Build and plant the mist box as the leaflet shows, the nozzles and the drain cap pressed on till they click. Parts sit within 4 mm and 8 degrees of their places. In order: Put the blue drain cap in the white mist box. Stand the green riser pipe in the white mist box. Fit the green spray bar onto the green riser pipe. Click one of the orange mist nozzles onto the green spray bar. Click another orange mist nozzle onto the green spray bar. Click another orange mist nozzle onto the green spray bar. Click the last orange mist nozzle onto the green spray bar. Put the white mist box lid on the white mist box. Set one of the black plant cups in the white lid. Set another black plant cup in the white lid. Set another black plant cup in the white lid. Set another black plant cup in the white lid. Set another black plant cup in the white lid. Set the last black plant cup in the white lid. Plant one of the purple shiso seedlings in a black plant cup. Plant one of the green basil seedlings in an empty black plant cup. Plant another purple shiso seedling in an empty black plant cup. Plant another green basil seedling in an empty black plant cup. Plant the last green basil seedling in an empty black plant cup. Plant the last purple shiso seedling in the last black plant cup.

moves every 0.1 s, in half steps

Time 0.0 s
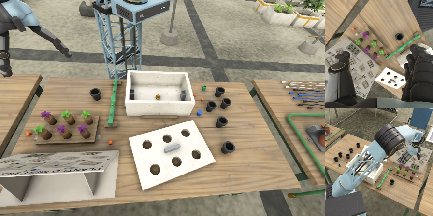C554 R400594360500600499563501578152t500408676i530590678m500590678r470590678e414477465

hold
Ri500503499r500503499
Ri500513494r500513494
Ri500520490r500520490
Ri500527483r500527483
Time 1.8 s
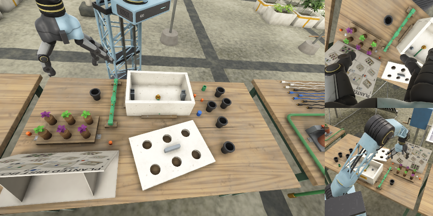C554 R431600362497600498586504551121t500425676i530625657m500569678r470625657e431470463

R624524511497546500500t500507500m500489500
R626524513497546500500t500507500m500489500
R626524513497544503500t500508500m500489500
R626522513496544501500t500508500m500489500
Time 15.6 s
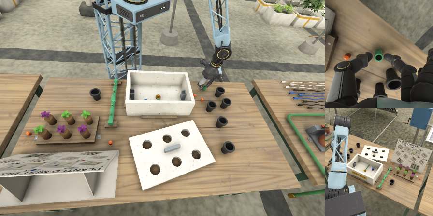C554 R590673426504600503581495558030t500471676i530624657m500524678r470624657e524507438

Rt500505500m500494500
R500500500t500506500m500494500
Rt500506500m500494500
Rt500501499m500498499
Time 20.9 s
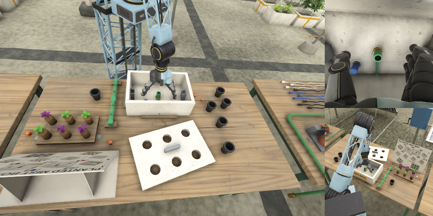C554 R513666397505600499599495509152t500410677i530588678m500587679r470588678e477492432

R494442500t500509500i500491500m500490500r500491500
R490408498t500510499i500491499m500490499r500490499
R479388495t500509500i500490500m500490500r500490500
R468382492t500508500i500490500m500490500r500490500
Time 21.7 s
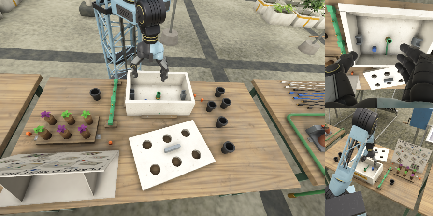C554 R495628394505600499599495510107t500430676i530561678m500560678r470561678e456470456

R386462473t500509500i500489500m500489500r500489500e429488529
R379482472t500509500i500489500m500489500r500489500e433498517
R379504475t500509500i500489500m500489500r500489500e438510504
R383524476t500510500i500488500m500489500r500489500e439520491
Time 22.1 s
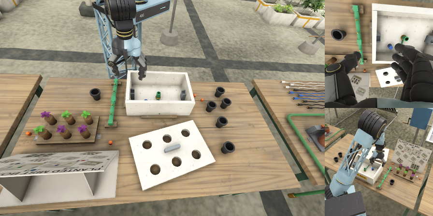C554 R471626389505600500599495510084t500440676i530548678m500546678r470548678e442469460

R390544478t500510500i500495500m500495500r500495500e444532476
R401566478t500510500i500495500m500495500r500495500e450542462
R421588484500500503500t500510500i500496500r500496500e459554448
R444604487t500511500e470562437
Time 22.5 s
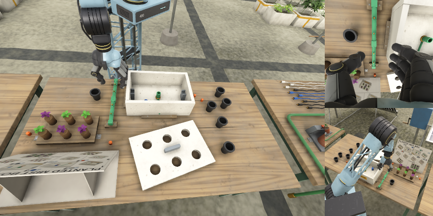C554 R452640385505600501599495509066t500451676i530541678m500541678r470542678e430477453

R468604492t500503500i500497500m500497500r500497500
R484592498i500499500m500499500r500499500
R494570500t500502500
R501546501t500504500i500498500m500499500r500498500
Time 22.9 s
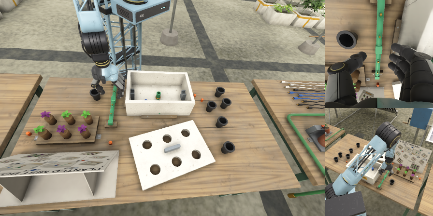C554 R448658384504600501599496509062t500454676i530540678m500539678r470540678e428489442

R501526499t500510498i500495499m500496499r500495499
R501510501t500502500i500501500m500501500r500501500
Ri500502500r500502500
hold
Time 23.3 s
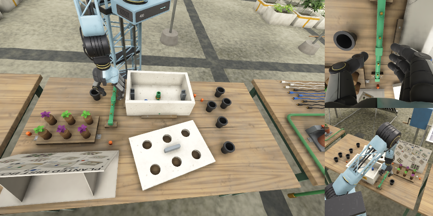C554 R448660384504600500599496509058t500458676i530539678m500539678r470540678e428491440

Rt500499500
R501508499t500504500i500496500m500496500r500496500
R503520500t500508500i500492500m500492500r500493500
R503534500t500511500i500490500m500489500r500490500
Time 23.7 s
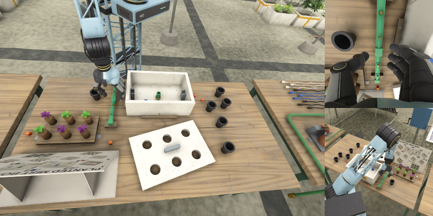C554 R449662384504600500599496509049t500462676i530534678m500534678r470535678e429492438

R503546500t500512500i500489500m500489500r500489500
R500544500t500512500i500489500m500489500r500488500
R500532500t500512500i500489500m500489500r500488500
R500518500500500500500t500503499i500499499m500498499r500499499
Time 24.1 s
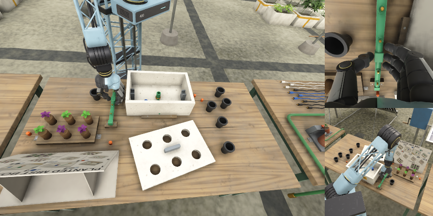C554 R449670384504600500599496509023t500476676i530522678m500522678r470521678e430498433

Rt500510496i500495498m500494498r500496498
Rt500517493i500492497m500490496r500493497
Rt500522491i500488497m500487496r500489497
Rt500519492m500485495
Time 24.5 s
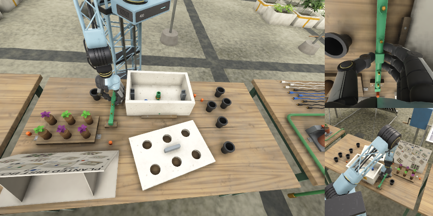C554 R449671384504600500599496509019t500480674i530519677m500522678r470519677e430498433

Rr500491497
R500490500t500519492
R500470500i500491497m500485495
R503440500
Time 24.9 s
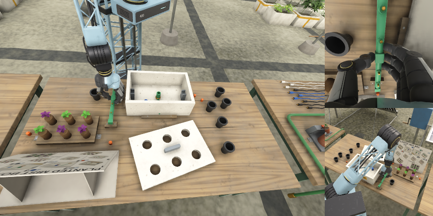C554 R449667384504600500600496509019t500480674i530519677m500522678r470519677e429497434

R506406500
R513388505500506500500
R522382506500520500500
R538394508501536501500
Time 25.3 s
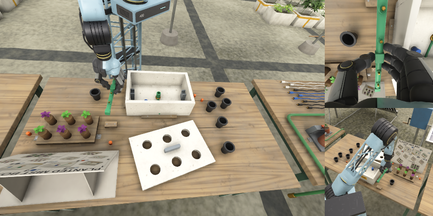C554 R452645384504600499600496500019t500480674i530519677m500522678r470519677e431482447

R554412510501552501500
R568432513501562501500
R577448517501564501500
R587466519501564501500
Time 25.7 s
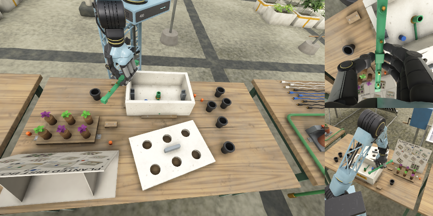C554 R466632388502600499591497459019t500480674i530519677m500522678r470519677e446471456

R593482519500564500500
R593494519500562500500
R589502520500560500500
R589506520500560500500t500518493i500490496r500490497
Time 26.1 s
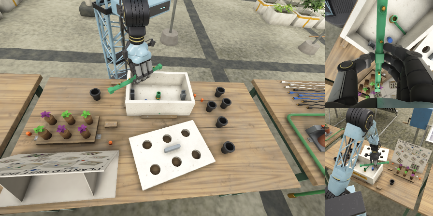C554 R485631391501600498565497424019t500480674i530519677m500522678r470519677e463468458

R589508518499560499500
R589510518499558499500
R587516519499558499500
R587522519499558499500
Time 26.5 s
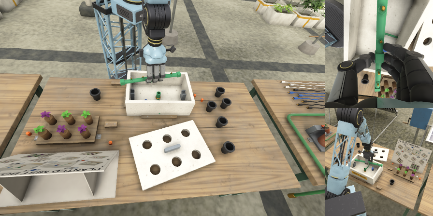C554 R503634395501600496528496404019t500479675i530518677m500522678r470518677e479468459

R572534517500546500500
R553546513500528500500
R528546506500512500500
R510534502
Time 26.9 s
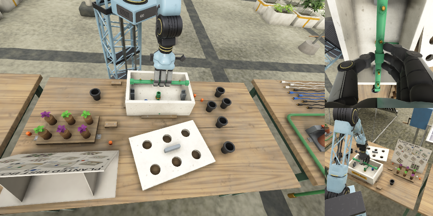C554 R513642397500600497510497401019t500479675i530518677m500522678r470518677e491473456

R500516500e499508487
Re494502494
hold
hold
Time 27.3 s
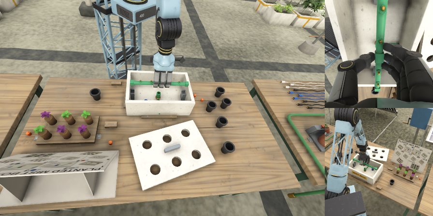C554 R513644397501600496510496401019t500479675i530518677m500522678r470518677e491474454

R501514501497500500500
R501532501497502500500
R501548504496502501500
R501552504496502501500
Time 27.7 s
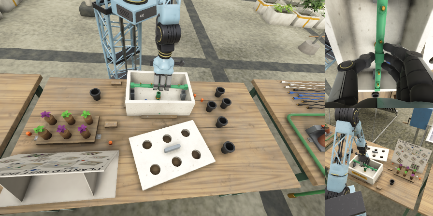C554 R513651398500600494509494401019t500479675i530518677m500522678r470518677e494477451

R501544504
R500534503
R500526500
R500524503
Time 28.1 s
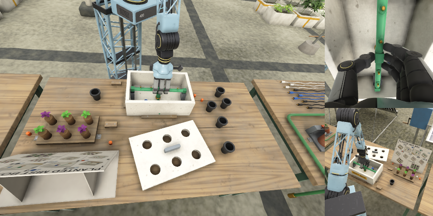C554 R513658398500600494509494401019t500479675i530518677m500522678r470518677e497482446

R500520500
R500516500
R500510500
hold
